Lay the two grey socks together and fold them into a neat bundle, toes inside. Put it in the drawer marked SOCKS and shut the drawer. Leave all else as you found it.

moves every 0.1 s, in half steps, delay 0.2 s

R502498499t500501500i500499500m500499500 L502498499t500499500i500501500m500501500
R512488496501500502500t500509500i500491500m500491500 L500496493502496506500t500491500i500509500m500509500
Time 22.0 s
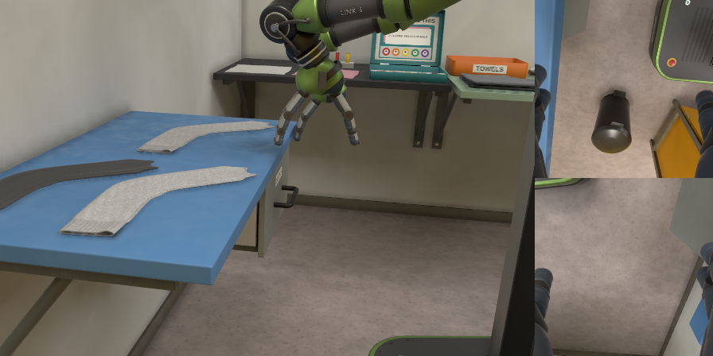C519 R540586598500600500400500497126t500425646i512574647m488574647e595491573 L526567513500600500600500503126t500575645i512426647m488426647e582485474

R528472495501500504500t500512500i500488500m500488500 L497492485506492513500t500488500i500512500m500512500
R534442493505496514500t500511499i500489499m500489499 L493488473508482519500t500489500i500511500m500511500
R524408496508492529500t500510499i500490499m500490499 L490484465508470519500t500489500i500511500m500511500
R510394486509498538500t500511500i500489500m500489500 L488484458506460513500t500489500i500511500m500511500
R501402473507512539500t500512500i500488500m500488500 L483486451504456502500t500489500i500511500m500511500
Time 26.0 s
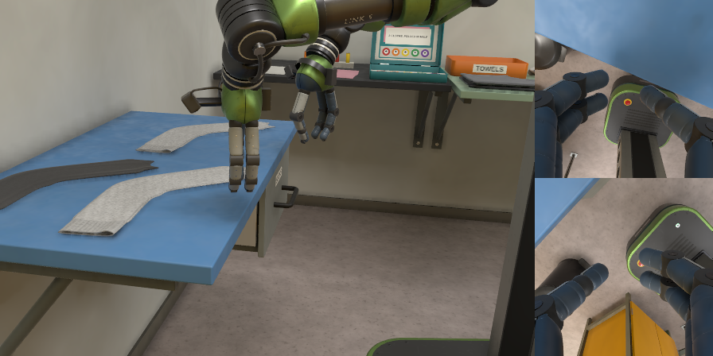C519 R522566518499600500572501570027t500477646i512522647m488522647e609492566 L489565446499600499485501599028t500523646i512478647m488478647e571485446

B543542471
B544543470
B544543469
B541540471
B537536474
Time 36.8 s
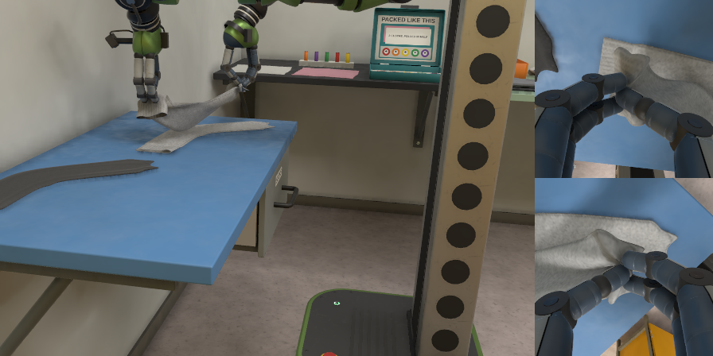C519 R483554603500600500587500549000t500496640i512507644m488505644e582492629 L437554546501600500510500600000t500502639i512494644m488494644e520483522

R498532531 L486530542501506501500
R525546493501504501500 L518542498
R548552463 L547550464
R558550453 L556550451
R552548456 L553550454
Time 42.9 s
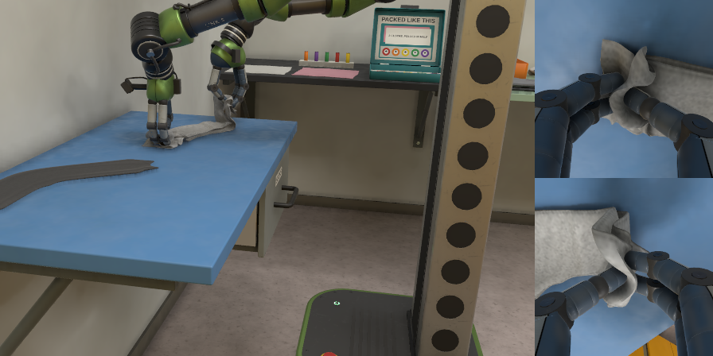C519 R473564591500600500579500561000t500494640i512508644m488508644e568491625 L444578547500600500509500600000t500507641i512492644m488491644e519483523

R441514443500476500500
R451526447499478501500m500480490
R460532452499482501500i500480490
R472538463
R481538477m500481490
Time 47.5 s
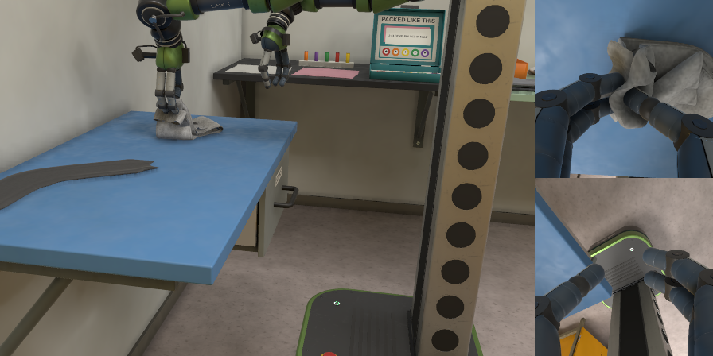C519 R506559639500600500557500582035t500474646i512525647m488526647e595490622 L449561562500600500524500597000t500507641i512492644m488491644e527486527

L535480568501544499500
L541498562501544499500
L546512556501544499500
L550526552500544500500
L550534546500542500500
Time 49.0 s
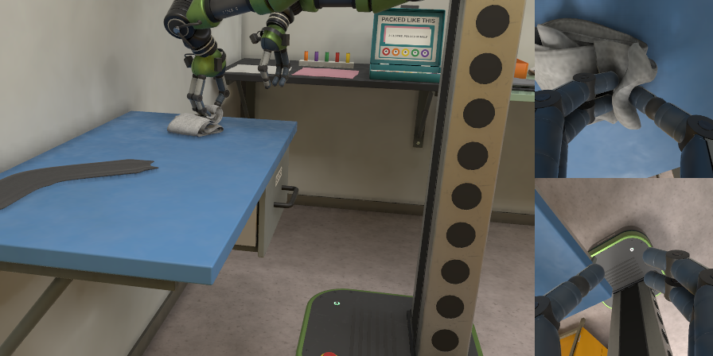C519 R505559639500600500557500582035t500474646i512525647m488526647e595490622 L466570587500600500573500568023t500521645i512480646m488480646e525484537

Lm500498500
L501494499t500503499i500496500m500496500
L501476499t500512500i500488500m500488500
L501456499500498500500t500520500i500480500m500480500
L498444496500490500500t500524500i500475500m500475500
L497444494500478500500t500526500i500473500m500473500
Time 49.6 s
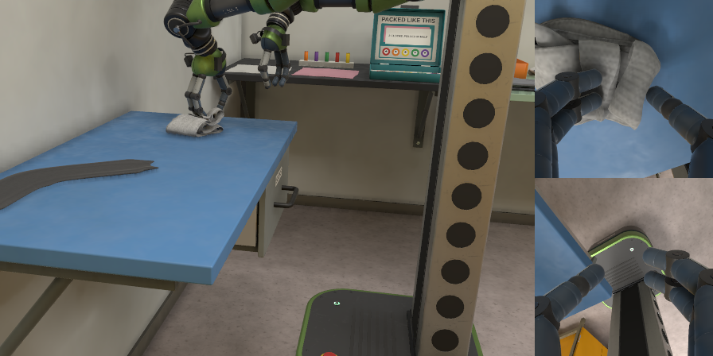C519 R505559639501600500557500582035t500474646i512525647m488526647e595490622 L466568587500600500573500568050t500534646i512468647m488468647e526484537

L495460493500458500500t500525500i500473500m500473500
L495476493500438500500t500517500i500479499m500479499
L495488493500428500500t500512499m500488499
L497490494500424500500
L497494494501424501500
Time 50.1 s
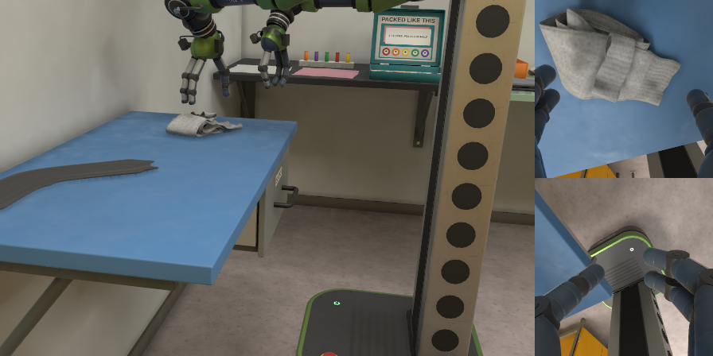C519 R505559639501600500557500582035t500474646i512525647m488526647e595490622 L465559586500600500550500587125t500570646i512428647m488429647e533487532

L495496493501424501500
L494496492500424503500
L494496492499424501500
L495496493500424500500
L495496493500424500500
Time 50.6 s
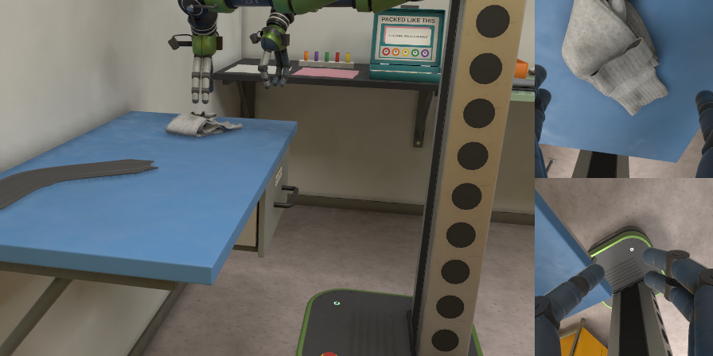C519 R505559639501600500557500582035t500474646i512525647m488526647e595490622 L463558584500600500493500600126t500575645i512426646m488426647e542490528

L495496493501428501500
L495498493500434503500
L497498494500448503500
L498498496500464500500
L500498497500480500500
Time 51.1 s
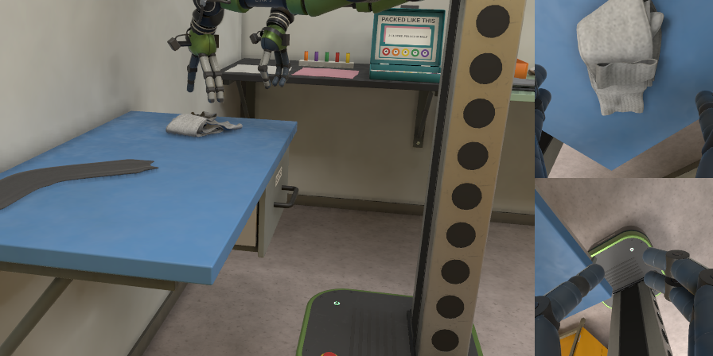C519 R505559639501600500557500582035t500474646i512525647m488526647e595490622 L462558583500600500441500581126t500575645i512426646m488426647e547491526

hold
hold
hold
L503498500
hold
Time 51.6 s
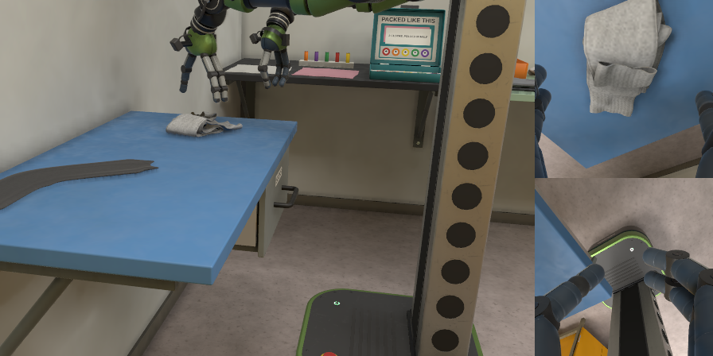C519 R505559639501600500557500582035t500474646i512525647m488526647e595490622 L462557583500600500431500573126t500575645i512426646m488426647e548491526

L503510500
L503530497
L503548497500502500500
L503556497
L501558499
L501558499
L501556499
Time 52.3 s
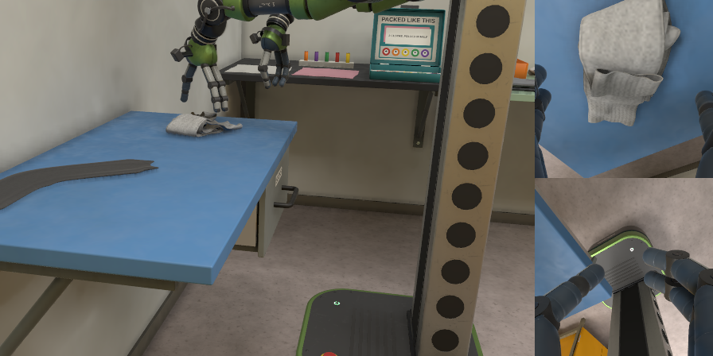C519 R505559639501600500557500582035t500474646i512525647m488526647e595490622 L462566582500600500432501573126t500575645i512426646m488426647e546491527

L501550499
L503536500
L503518500
L503506500
hold
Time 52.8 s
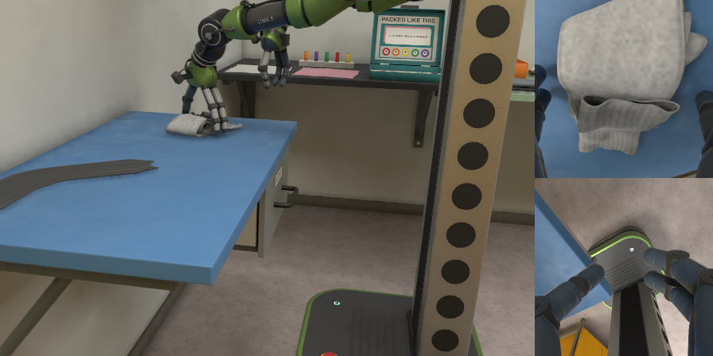C519 R505559639501600500557500582035t500474646i512525647m488526647e595490622 L462577582500600500432501573126t500575645i512426646m488426647e543490529

L501500499
hold
Lt500491500i500509500m500508500
Lt500487500i500513500m500512500
Lt500488500i500512500m500511500
Lt500489500i500511500m500511500
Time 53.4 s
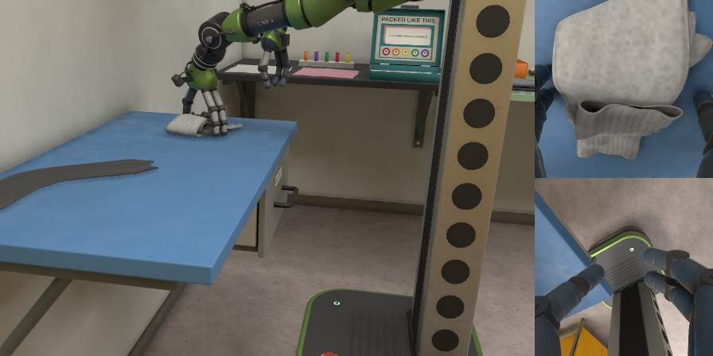C519 R505559639501600500557500582035t500474646i512525647m488526647e595490622 L462578582500600500432500573115t500567646i512435647m488434647e543490529

Lt500488500i500512500m500511500
Lt500489500i500511500m500511500
Lt500496500i500503500m500502500
Lt500484499i500512500m500512500
Lt500498500i500502500m500501500
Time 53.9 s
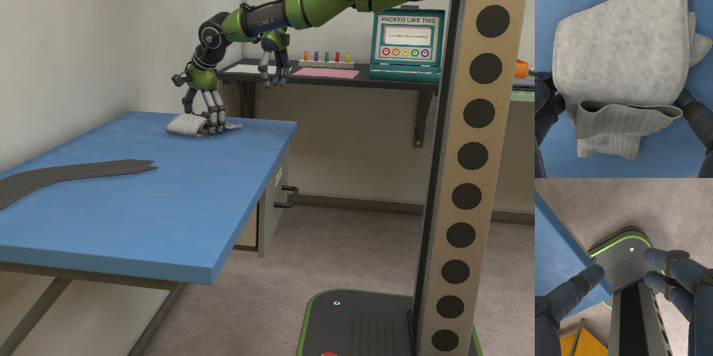C519 R505559639500600500557500582035t500474646i512525647m488526647e595490622 L462578582500600500432500573085t500551646i512450647m488449647e543490529

Lt500485499i500513500m500512500
Lt500472494i500524497m500524497
Lt500463489i500531494m500531494
Lt500467487i500530492m500530492
Lt500476491i500524493m500524493
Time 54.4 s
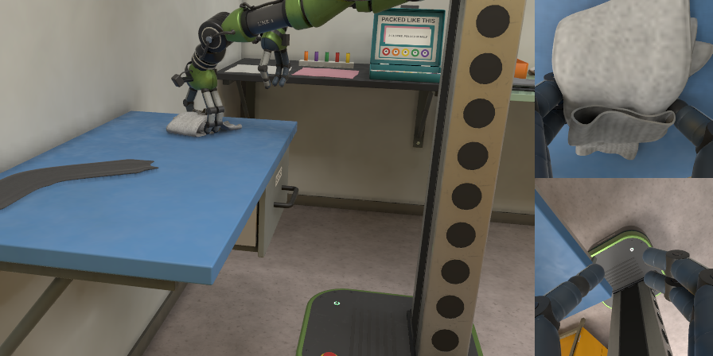C519 R505559639501600500557500582035t500474646i512525647m488526647e595490622 L462578582500600500432500573028t500519641i512475644m488474645e543490529

L501486499t500485496i500518495m500517496
L501464499t500490498i500514497m500513497
L501442499t500493499i500511498m500510498
L500426500t500496501i500507499m500506499
L503424500t500499502i500504500m500503500
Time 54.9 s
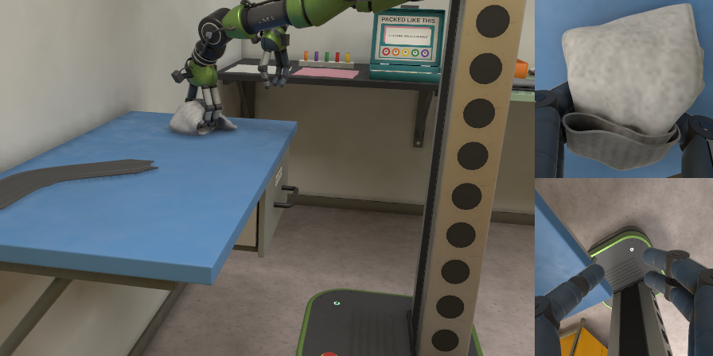C519 R505559639501600500557500582035t500474646i512525647m488526647e595490622 L462573582500600500432500573009t500511640i512485644m488485644e545490528

L503432500t500501502i500503500m500501501
L503450500t500501501i500502500
L501472499t500501501m500501500
Lt500501501i500501500
L501498499t500501501m500500501
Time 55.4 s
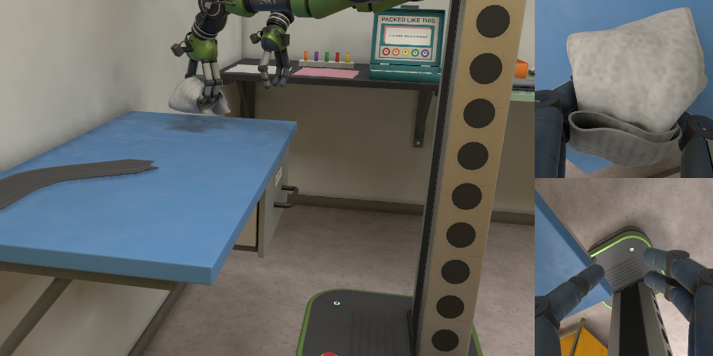C519 R505559639501600500557500582035t500474646i512525647m488526647e595490622 L462559582500600500432500573013t500514644i512485646m488484646e548491526

hold
hold
Li500501500
hold
hold
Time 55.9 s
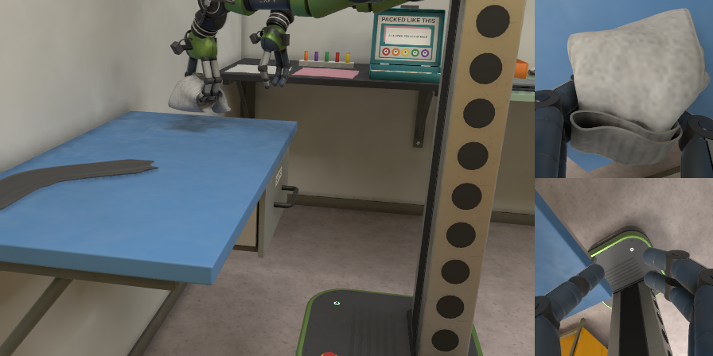C519 R505559639501600500557500582035t500474646i512525647m488526647e595490622 L462559582500600500432500573015t500516645i512485646m488483647e548491526

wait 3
B499500500
B498501500
B496502500
B495503500
B494504500
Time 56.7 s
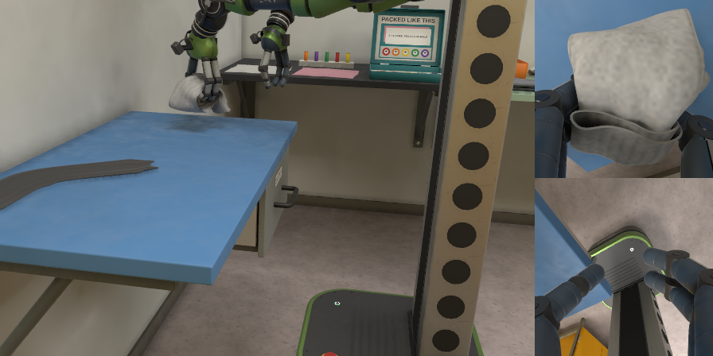C519 R506559639501600500557500582035t500474646i512525647m488526647e595490621 L463559582500600500432500573015t500516645i512485646m488483647e548491526

B493504500
B492504500
B492505500
B491505500
B491505500
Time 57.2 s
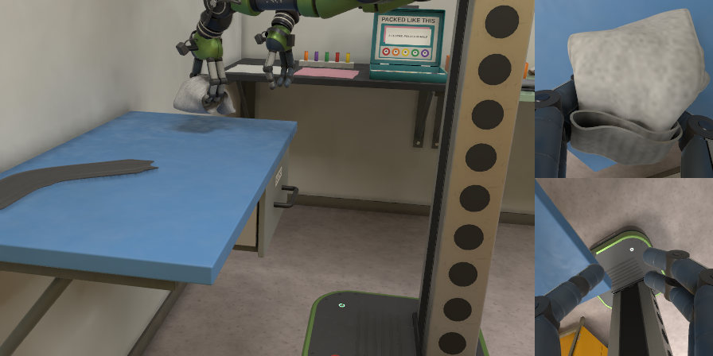C519 R510559635500600500557500582035t500474646i512525647m488526647e599490618 L466559579500600500432500573015t500516645i512485646m488483647e552491523

B491505501
B492505501
B492504500
B493504500
B494503500
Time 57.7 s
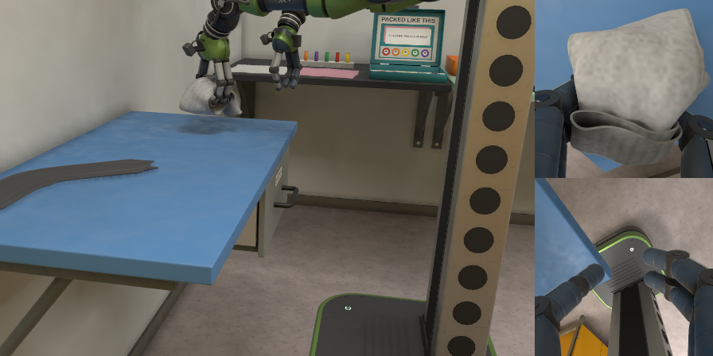C519 R514559632500600500557500582035t500474646i512525647m488526647e603490615 L470559575500600500432500573015t500516645i512485646m488483647e556491519

B496502500
B497502500
hold
hold
B499501500
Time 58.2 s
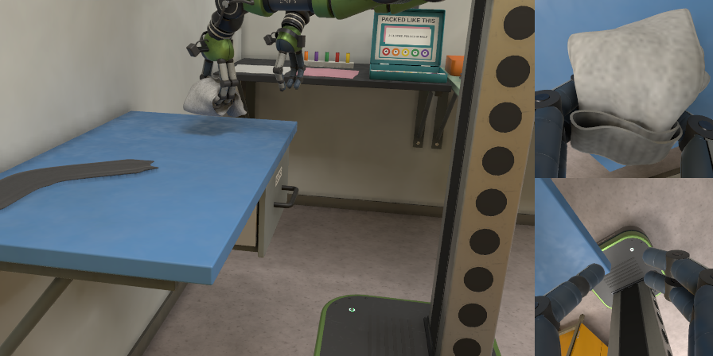C519 R516559630500600500557500582035t500474646i512525647m488526647e605490613 L472559574500600500432500573015t500516645i512485646m488483647e558491518

B497501500
B496502500
B495503500
B494504500
B492504500
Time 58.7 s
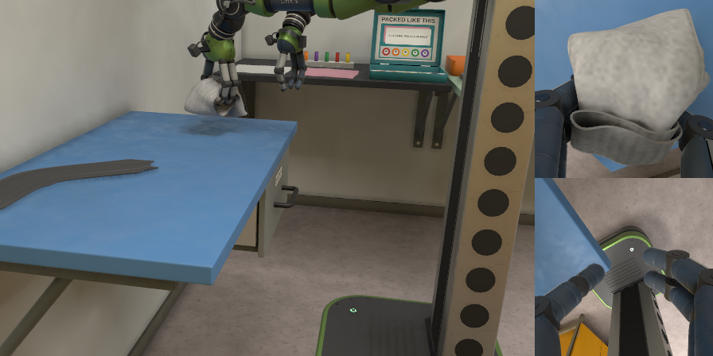C519 R517559629501600500557500582035t500474646i512525647m488526647e606490612 L474559573500600500432500573015t500516645i512485646m488483647e559491516

B492504500
B492505500
B491505500
B491505500
B491505501
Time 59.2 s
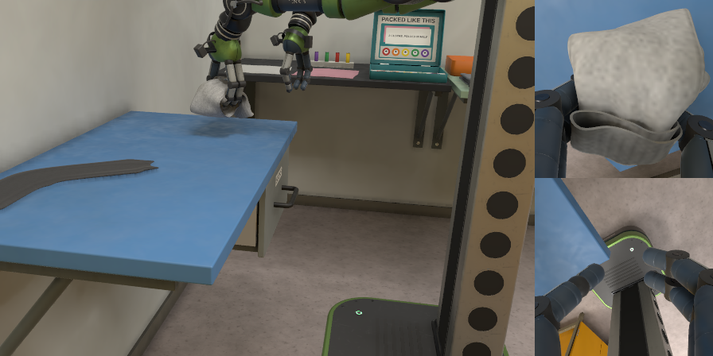C519 R521559626501600500557500582035t500474646i512525647m488526647e610490609 L477559569500600500432500573015t500516645i512485646m488483647e563491513

B492505501
B492504500
B493503500
B495503500
B496503500
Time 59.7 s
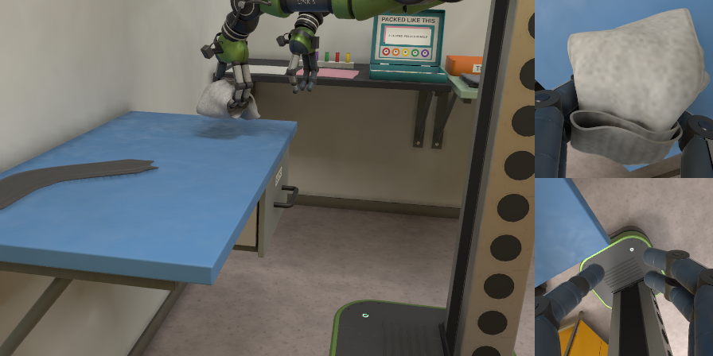C519 R525559622501600500557500582035t500474646i512525647m488526647e614490606 L481559566500600500432500573015t500516645i512485646m488483647e567491510

B497502500
hold
hold
B498501500
B497502500
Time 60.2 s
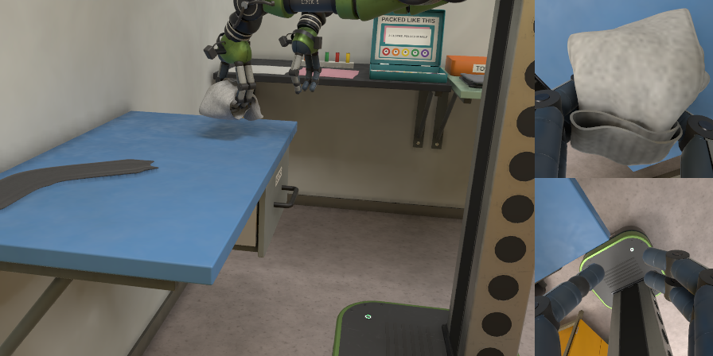C519 R526559621501600500557500582035t500474646i512525647m488526647e615490605 L482559565500600500432500573015t500516645i512485646m488483647e568491509

B496502500
B495503500
B493504500
B492504500
B492504500
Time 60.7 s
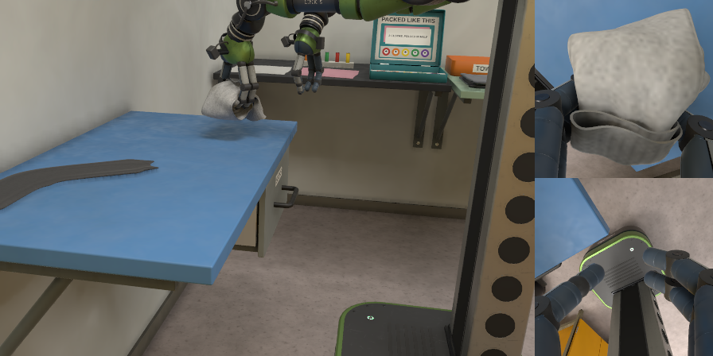C519 R528559620501600500557500582035t500474646i512525647m488526647e617490603 L485559563500600500432500573015t500516645i512485646m488483647e571491507

B492505500
B491505500
B491505500
B491505500
B492505500
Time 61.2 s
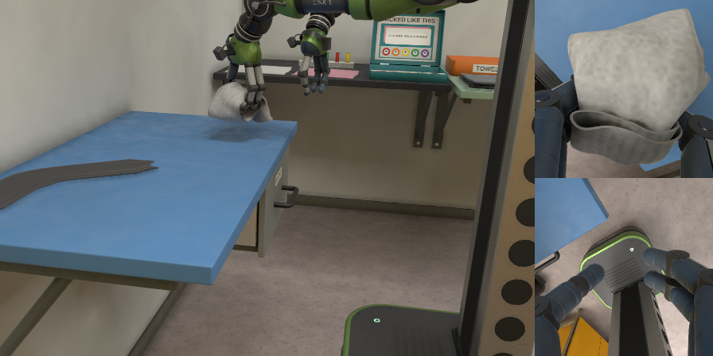C519 R532559616501600500557500582035t500474646i512525647m488526647e621490600 L489559560500600500432500573015t500516645i512485646m488483647e575491504

B493504501
B494503501
B495503500
B496502500
B497502500
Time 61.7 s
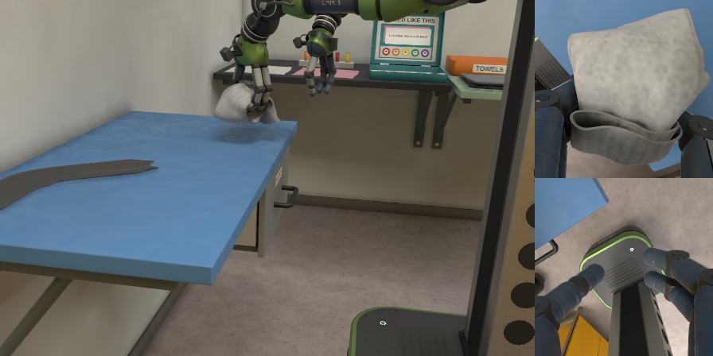C519 R535559613500600500557500582035t500474646i512525647m488526647e624490597 L492559557500600500432500573015t500516645i512485646m488483647e578491501

hold
hold
B498500500
B497501500
B496503500
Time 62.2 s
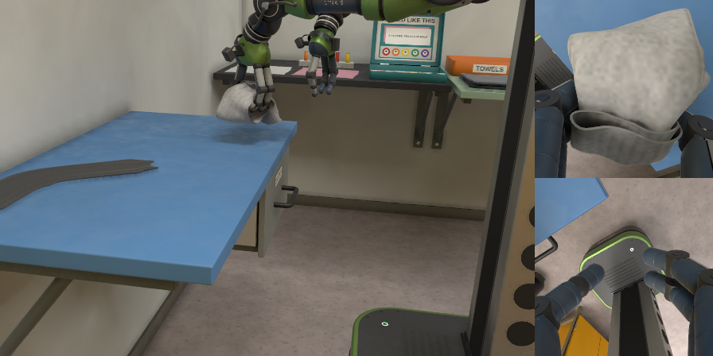C519 R536559613501600500557500582035t500474646i512525647m488526647e625490596 L493560556500600500432500573015t500516645i512485646m488483647e579491500

B494504500
B493504500
B492504500
B492504500
B491505500
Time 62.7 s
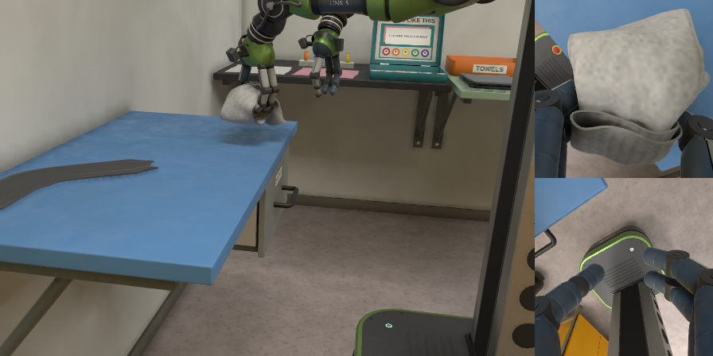C519 R539559610500600500557500582035t500474646i512525647m488526647e628490594 L496559553500600500432500573015t500516645i512485646m488483647e582491498

B491505500
B491505500
B492505501
B492505501
B493504500
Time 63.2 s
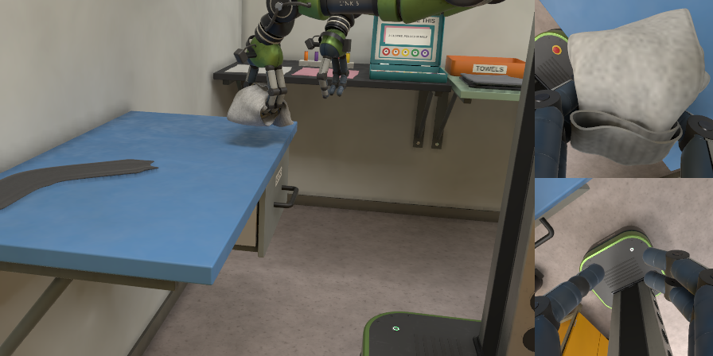C519 R543559607500600500557500582035t500474646i512525647m488526647e633490590 L500559550500600500432500573015t500516645i512485646m488483647e586491494

B494503500
B495503500
B496502500
B497501500
hold
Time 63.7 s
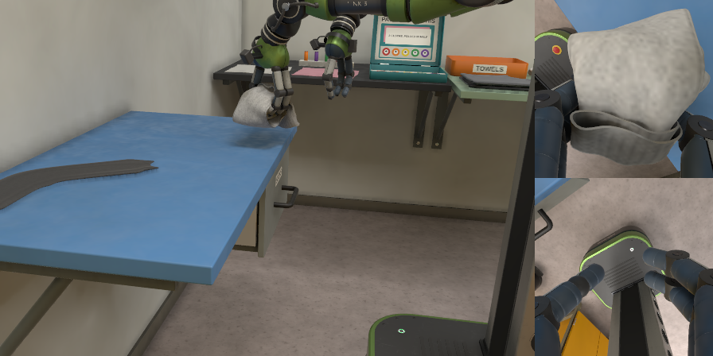C519 R546559604501600500557500582035t500474646i512525647m488526647e635490588 L503559548500600500432500573015t500516645i512485646m488483647e589491492

B499501500
B497502500
B495503500
B493504500
B492504500
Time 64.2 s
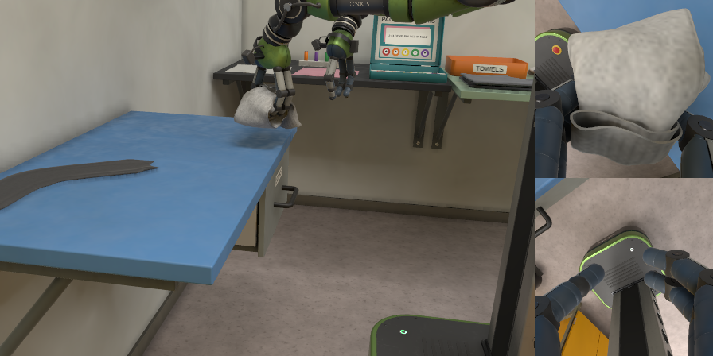C519 R547559604501600500557500582035t500474646i512525647m488526647e637490587 L504560547500600500432501573015t500516645i512485646m488483647e590491491

B493504500
B494504500
B495503500
hold
hold
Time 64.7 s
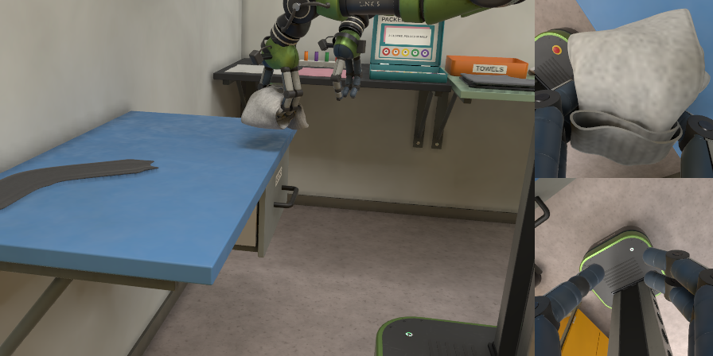C519 R551559601500600500557500582035t500474646i512525647m488526647e640490584 L508559544500600500432500573015t500516645i512485646m488483647e593491488

hold
hold
hold
hold
hold
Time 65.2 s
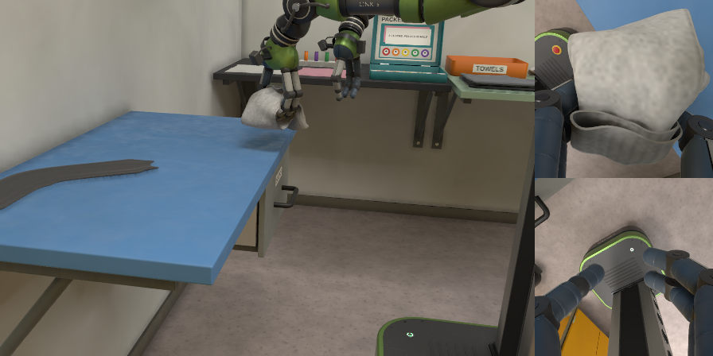C519 R551559601501600500557500582035t500474646i512525647m488526647e640490584 L507559544500600500432500573015t500516645i512485646m488483647e593491488

R501498499
Re500508500 L501498499e500508500
Re500516500 Le501516499
Re503524500 Le501526499
R503496500e503530500 Le501532499
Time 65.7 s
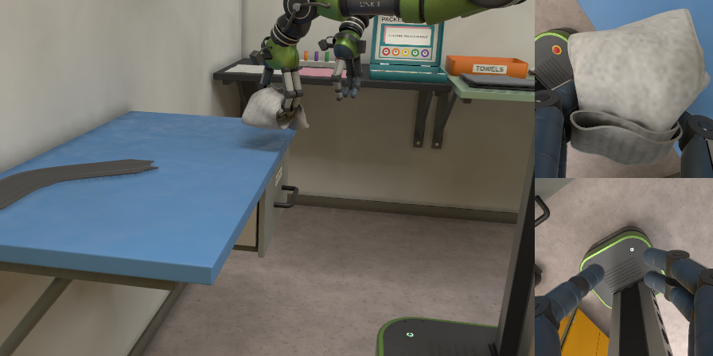C519 R551559601501600500557500582035t500474646i512525647m488526647e640491584 L508559544500600500432500573015t500516645i512485646m488483647e594492488

Re503536500 L503496500e501538499
Re501542499 Le501542499
Re500546500 Le500546500
Re500548500 Le499548501
Re499550501 Le499548501
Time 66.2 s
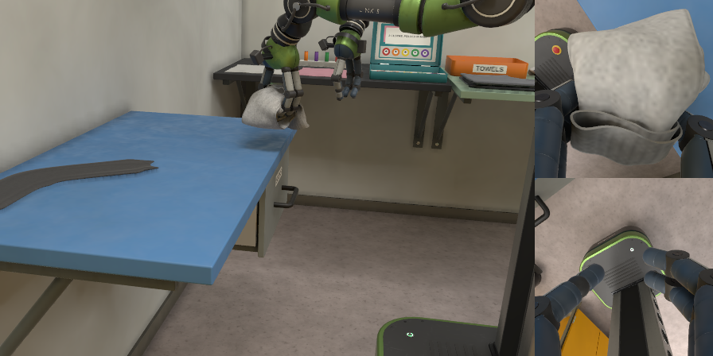C519 R551559601500600500557500582035t500474646i512525647m488526647e641499584 L508559544500600500432500573015t500516645i512485646m488483647e594500488

Re496550502 Le496548502
Re496548502 L501498499e496546502
R501500499e496544502 L501500499e494542503
Re494538503 Le494536503
Re494532503 Le494530503
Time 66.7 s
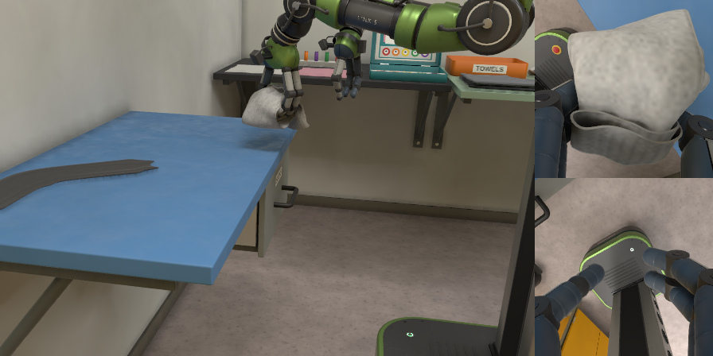C519 R551559601500600500557500582035t500474646i512525647m488526647e641510584 L508559544500600500432500573015t500516645i512485646m488483647e594511488

L501500499
Re496514502 Le496514502
hold
hold
hold
